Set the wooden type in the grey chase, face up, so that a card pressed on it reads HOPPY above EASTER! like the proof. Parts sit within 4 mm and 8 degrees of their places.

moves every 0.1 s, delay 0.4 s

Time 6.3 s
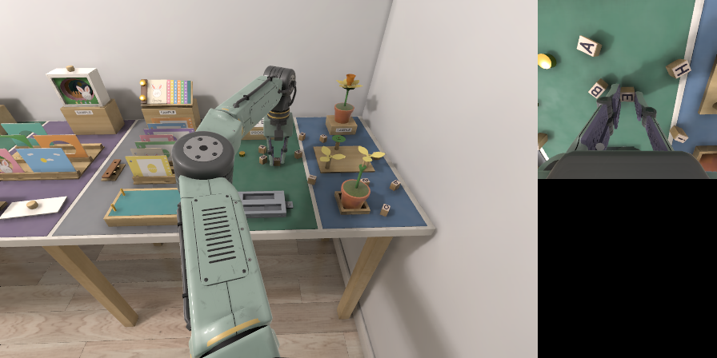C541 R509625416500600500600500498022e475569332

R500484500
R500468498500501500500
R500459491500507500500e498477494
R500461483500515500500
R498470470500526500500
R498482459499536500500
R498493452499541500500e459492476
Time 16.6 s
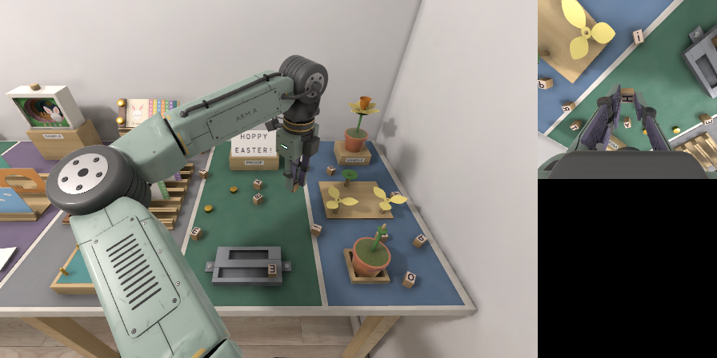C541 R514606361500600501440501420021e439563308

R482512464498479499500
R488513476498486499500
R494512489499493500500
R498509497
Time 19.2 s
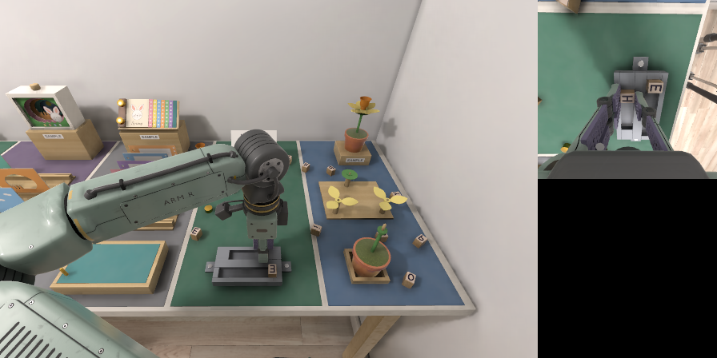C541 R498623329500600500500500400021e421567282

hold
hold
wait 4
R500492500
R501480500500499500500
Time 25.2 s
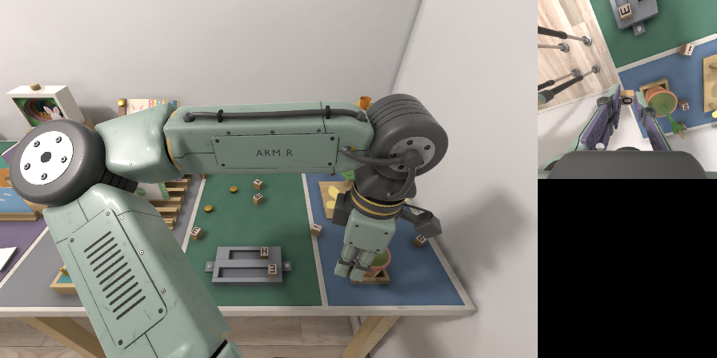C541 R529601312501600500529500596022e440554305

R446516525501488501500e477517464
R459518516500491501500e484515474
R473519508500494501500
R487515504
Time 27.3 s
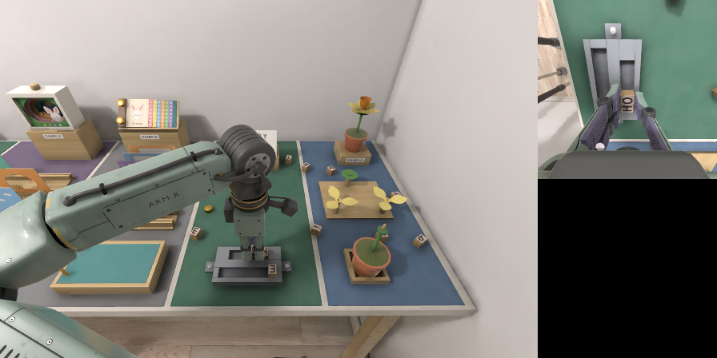C541 R493621329500600500501500600022e419568278

hold
hold
R501501500500500500510
R501501500500500500506
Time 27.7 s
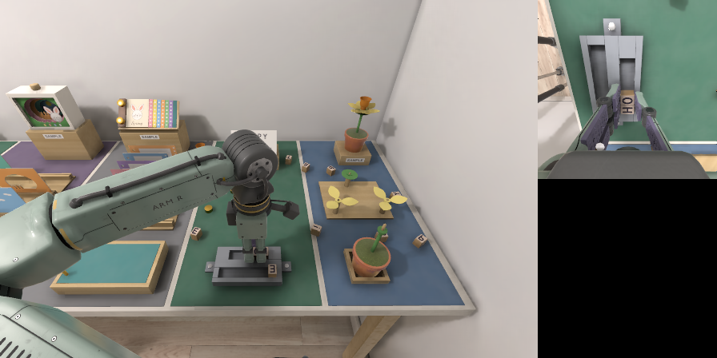C541 R494623329500600500501500600022e419568278

hold
hold
R500492500
R500478500
R505467501500501500512
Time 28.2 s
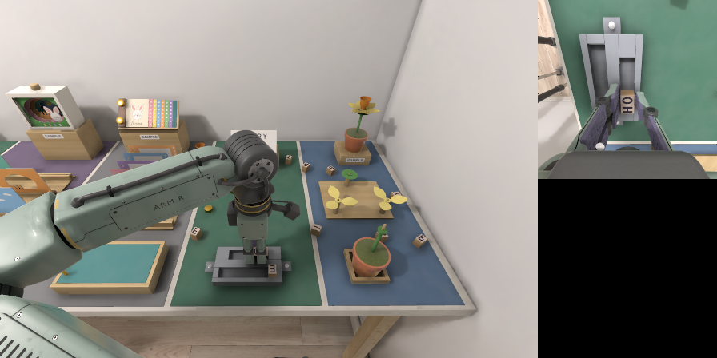C541 R494623329500600500501500600028e419568279

R515464502500504499500
R529469505500509499500e515480524
R544475510500514498500e524480538
R554484513501517498500
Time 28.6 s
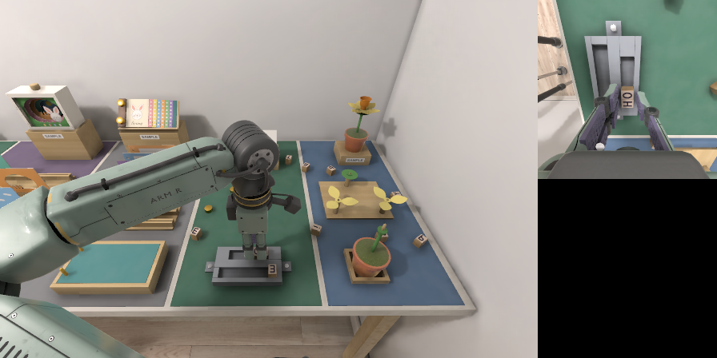C541 R495614330500600501502499600029e420564279

R557491515501518497500
R558496517500518497500
R560500518500519497500
R560503517501519497500
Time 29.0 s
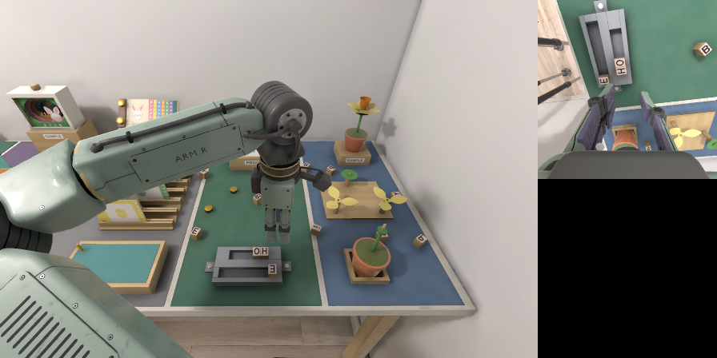C541 R513603333503600501520499598040e430557294

R559505516501518496500e544504537
R560506513500519496500e547505534
R560507509500519496500e549506530
R561509504500519496500
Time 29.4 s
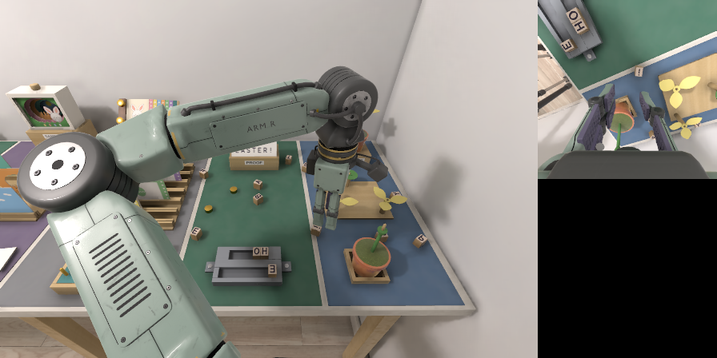C541 R538603340506600499547498588040e449557315

R561510499500518497500
R558512494500517497500
R552514489500515497500e542509513
R540517488500512497500
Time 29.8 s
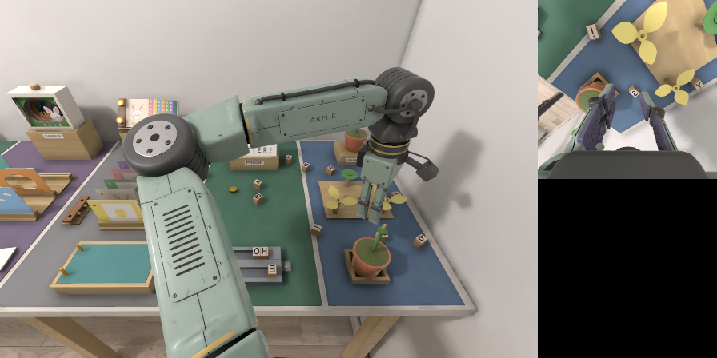C541 R565605344511599496570496572040e471559329

R524518492500507498500
R511517496500503499500
R503510499
R500505499
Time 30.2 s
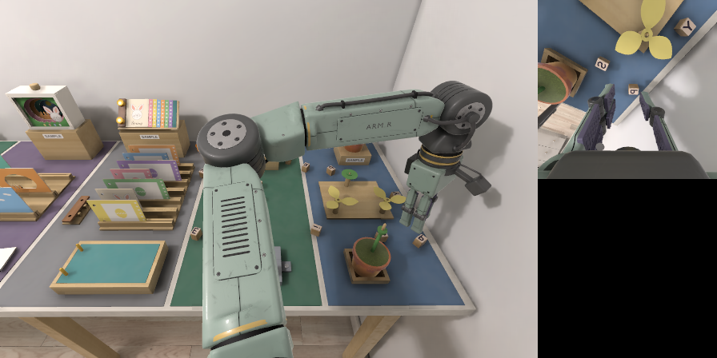C541 R587611340512599492584494554040e490563335

R499502500
hold
hold
hold
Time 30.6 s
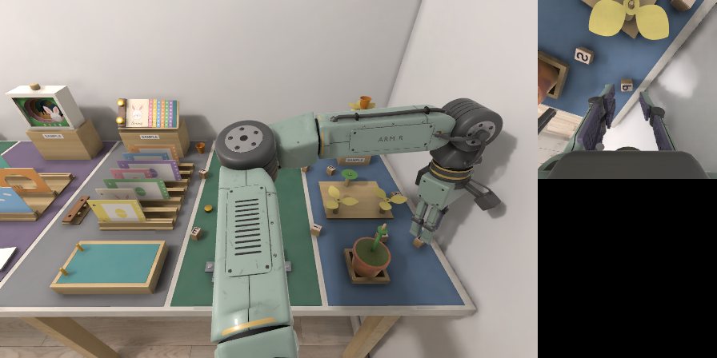C541 R590616338513599492585493552040e493566336

R501509500
R501517501500499500500
R501517501
R500512500500500500478
R500507500
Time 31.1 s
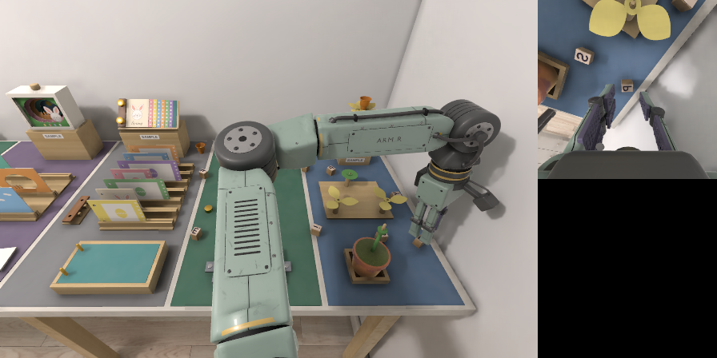C541 R590617339513599492585493552040e492567336

R500503500
hold
hold
hold
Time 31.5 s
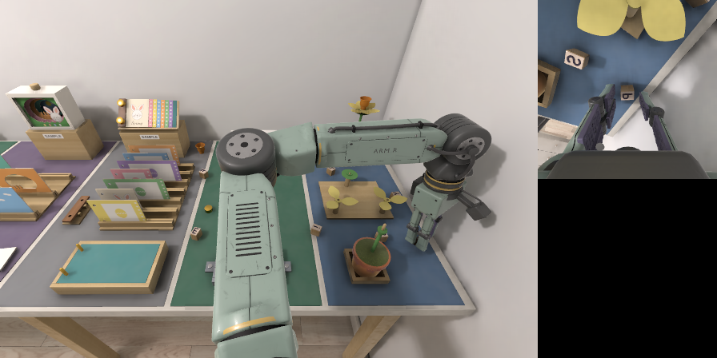C541 R590623339513599492585493552033e492570337

R500484500e500489498
R498468501500501500495e501482497
R491458504500505500500e496482496
R482457508500510500500e490484495
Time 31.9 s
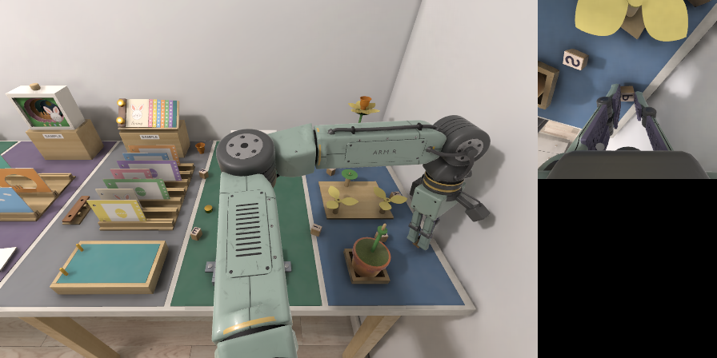C541 R590623339513599492585493552022e492570337

R467465511500519500500e479491494
R454476512500527500500e470500494
R444488510499533500500e463507493
R438496506499537501500e457500487
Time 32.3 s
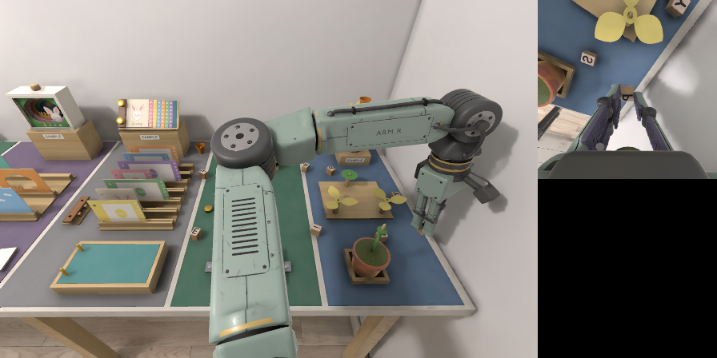C541 R586607340513599491589493546022e490563335

R435501499500538501500e454489480
R434503494500539501500e452490476
R436504489500539501500e453490472
R435506486500540501500e453487466
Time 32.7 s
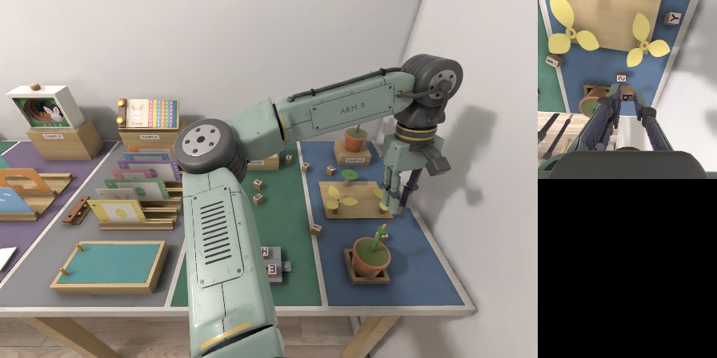C541 R563600345508599486600492500022e474563331

R436506483499540501500e455490463
R437507482499539501500e458496462
R436509482500539501500e458496456
R439510483500537501500e461494451
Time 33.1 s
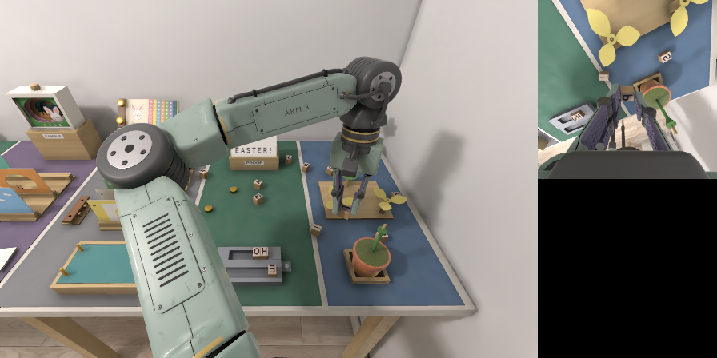C541 R535602341499599486583493445022e452558318

R442511486499536501500e465496450
R446512489499533501500e471496451
R459514493500525501500e479502463
R475515496500516501500e486510479
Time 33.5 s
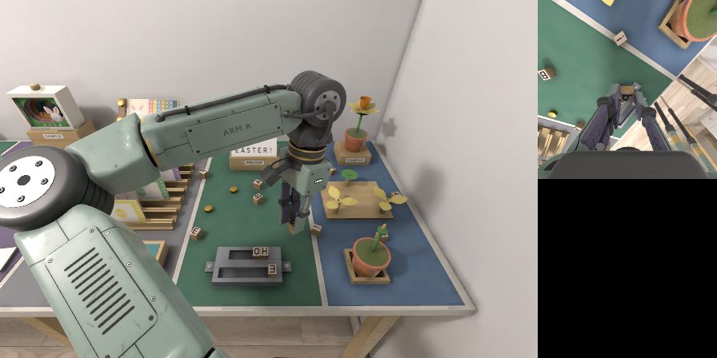C541 R508605333491599489539494408022e434556299

R488513498500508500500e493510491
R496508500
R500506500
R501506500
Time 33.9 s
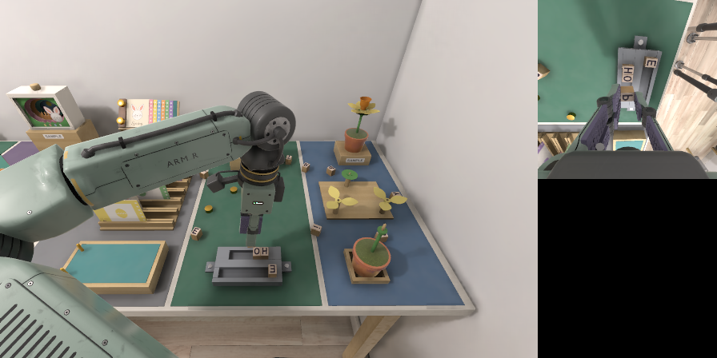C541 R490611330486599493502493400022e424558283

R501504500
R500502500
hold
hold
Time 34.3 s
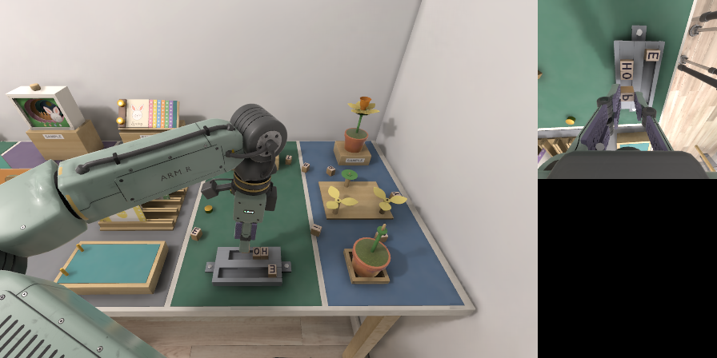C541 R489614330486599493500493400022e423560283

hold
R501504500
R502509499
R502511499
R501511500
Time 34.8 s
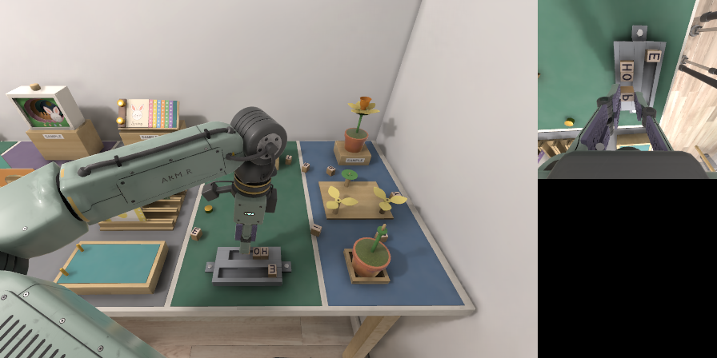C541 R489615330486599493501493400022e423561283

R501509500
R502507500
R503505500
R503503500
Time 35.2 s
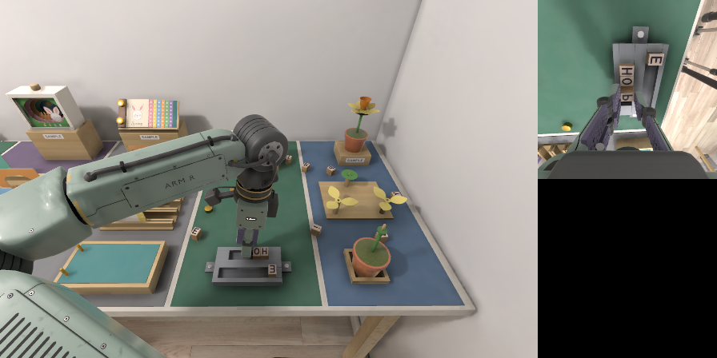C541 R489619330486599493501493400022e423563284

hold
hold
R500500500500500500510
R500500500500500500506
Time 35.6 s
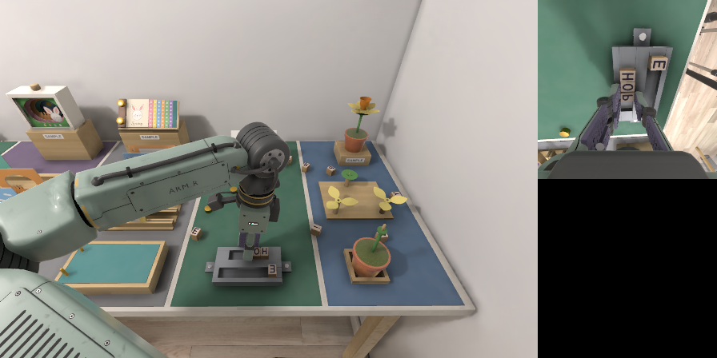C541 R490621330486599493501493400022e423564285

hold
hold
R500498500
R501488501
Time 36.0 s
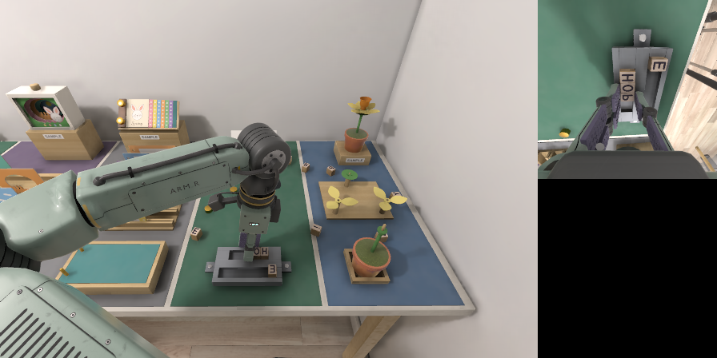C541 R490621330486599493500493400029e423564285

R502476503500500500504e505486501
R509474512500498499500e510484510
R518477523500495499500e516486523
R527481534499493498500e524488535
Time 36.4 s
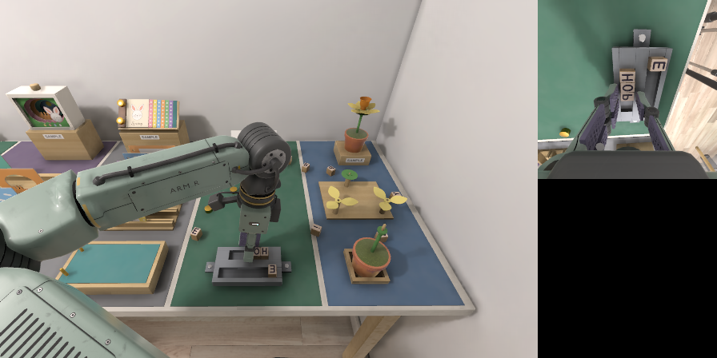C541 R491619330486599493501494400028e423563285

R533485542500491498500e530489540
R536488546501490498500e534491541
R537491548501491498500e536494539
R538493549501491497500e538497537
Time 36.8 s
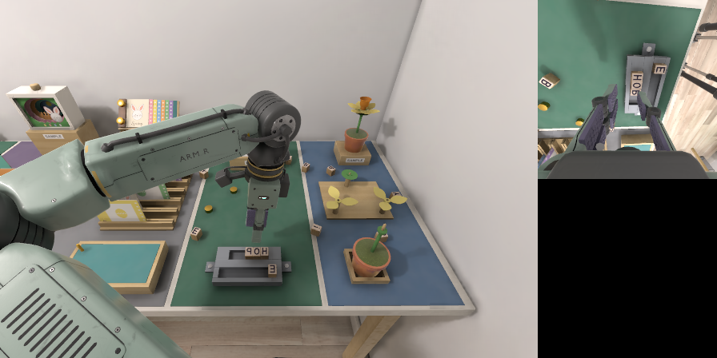C541 R498609339488599492507493400032e430556294

R537494548502490497500e539499534
R537495548502490497500e541501532
R538497549502490498500e544501529
R538499550502490498500
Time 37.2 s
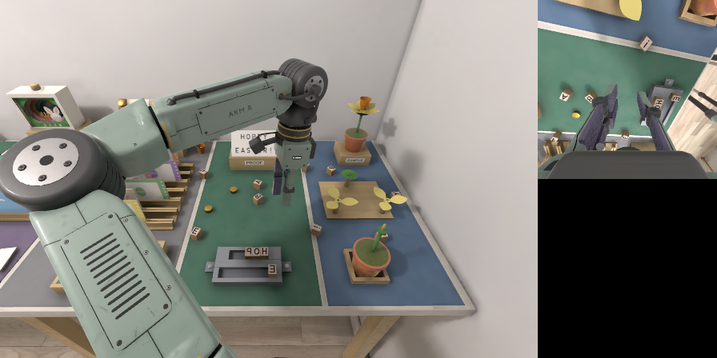C541 R514604360493599490521492403032e447553312

R538500549502490498500
R537503548502490497500
R536508547503490498500e555509519
R530516540503491498500e547510514
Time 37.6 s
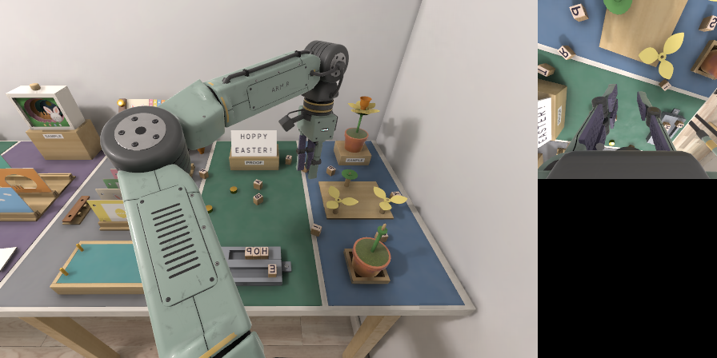C541 R531602381498600491535492407032e467554325

R523523530503494499500
R512529519502496499500
R506530510
R501521504
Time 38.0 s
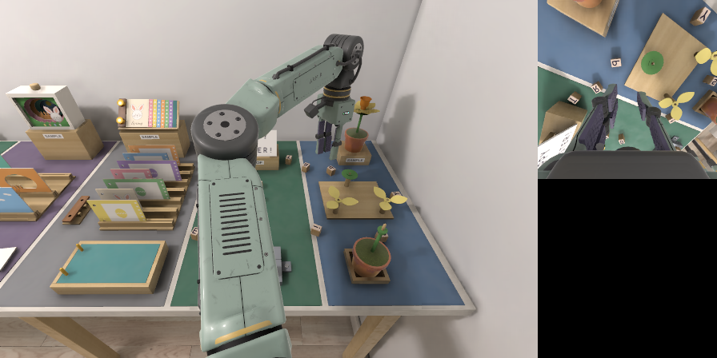C541 R546605400503600492548492413032e490559334

R500510501
hold
hold
hold
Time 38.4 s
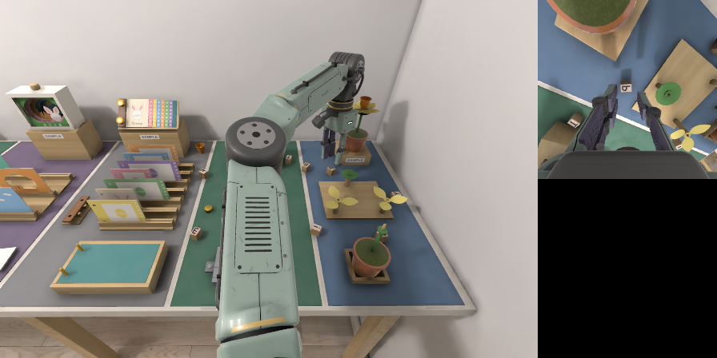C541 R550616405504600493551492414032e495565336

R499509499500498500500
R499518498500497500500
R499519499500497500500
R499512500500499500486
R499506500e499499500
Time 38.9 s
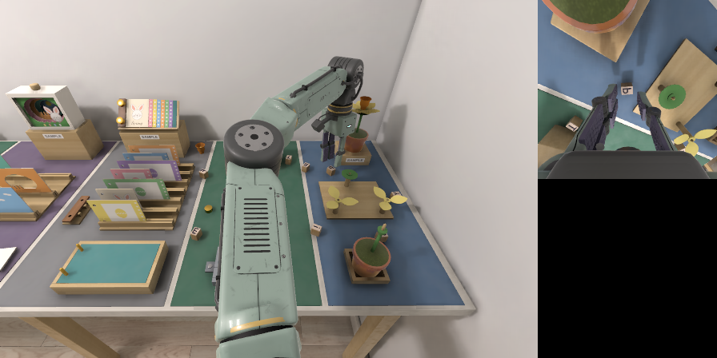C541 R550617405504600494551493414032e494566336

R500503500
hold
hold
hold
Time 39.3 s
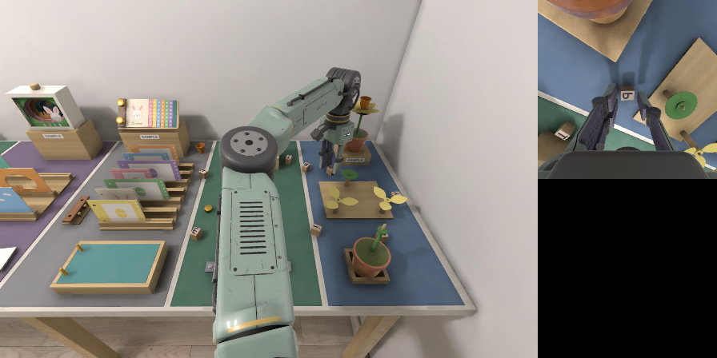C541 R550624404504600494554493416030e492569336

R500501500500500500495
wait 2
R500486500
R499471498
R495462494500501500500
R489462488500503500500
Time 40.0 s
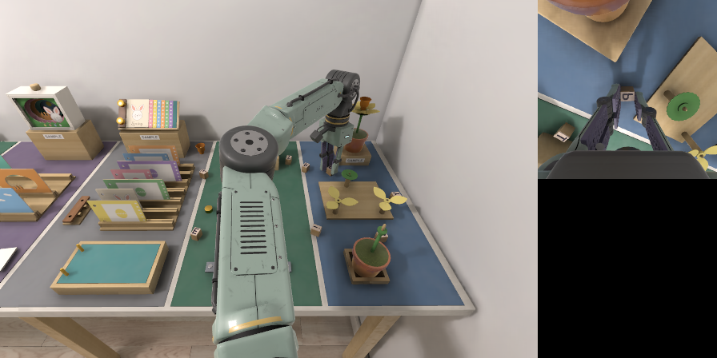C541 R550624404504600494554493416022e492569336

R480473477500505500500e469481490
R471483467500507500500e454482485
R465492460499509500500e446489480
R461498455498510500500e443494476
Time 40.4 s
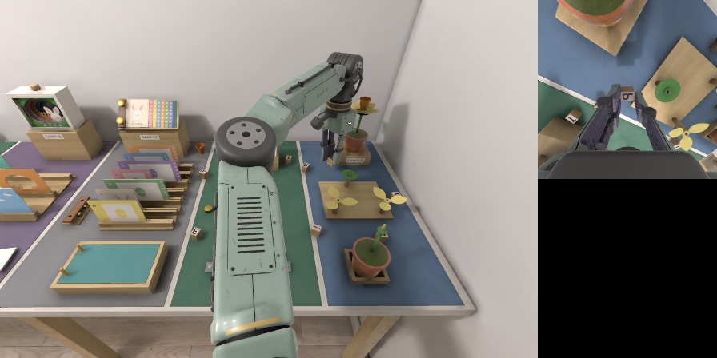C541 R547610402504600494552493415022e490563335

R459501453498510500500e445497473
R459502453499510500500e448499470
R460503454499510500500e453501468
R460504454498511500500e455503465
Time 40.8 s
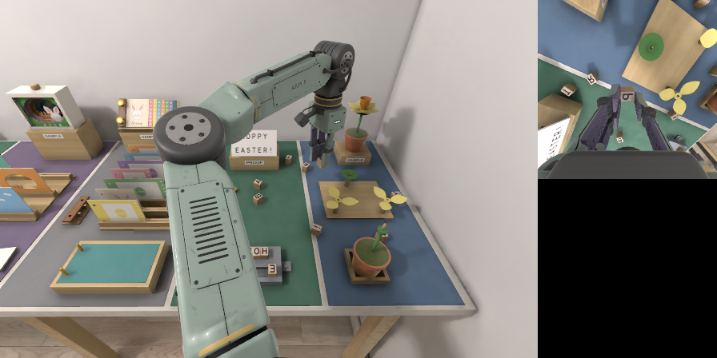C541 R533605385503600495541494409022e467556326

R459504453498511500500e457505462
R460504454499510500500e460506459
R460505453499510500500e462508455
R460505453498511500500e465510453
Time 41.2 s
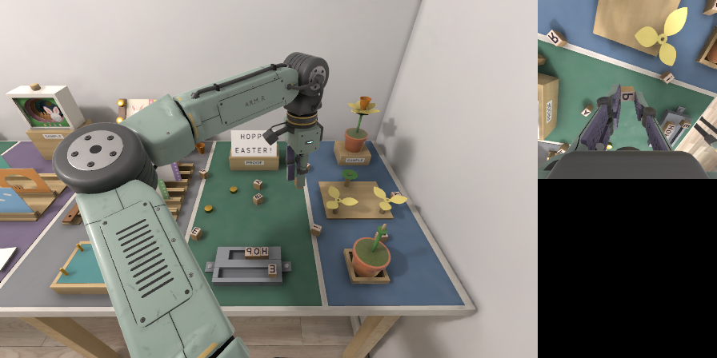C541 R515606365502600494526494404022e445557311

R461506455498511500500e468513452
R463507458499509500500e473515453
R471509466499507500500e480512460
R481511478499505500500e489501470
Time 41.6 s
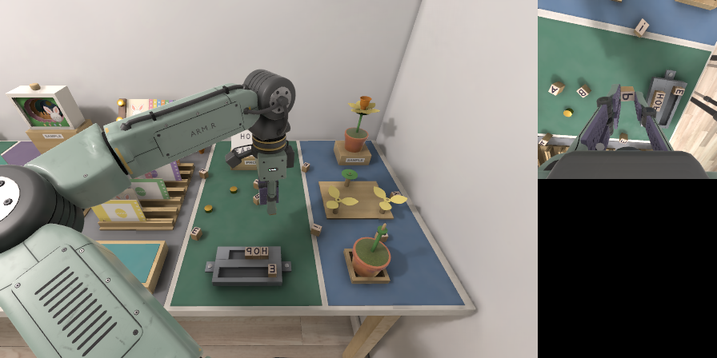C541 R498608345501600494511494401022e428559292

R490510489499503501500e496493482
R496508496e500492492
R500506500e500495497
R500505501
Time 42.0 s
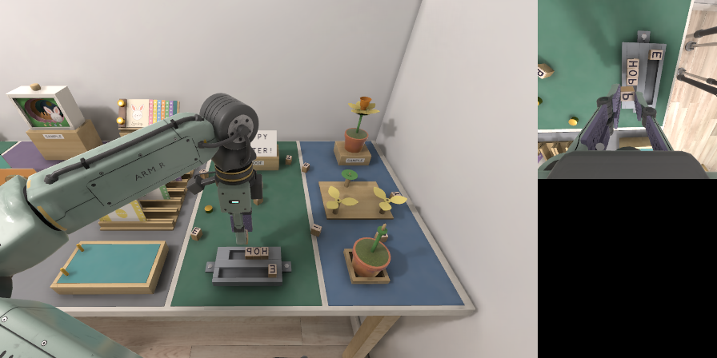C541 R485612331501600494500494400022e419564274

R500504501
hold
hold
hold
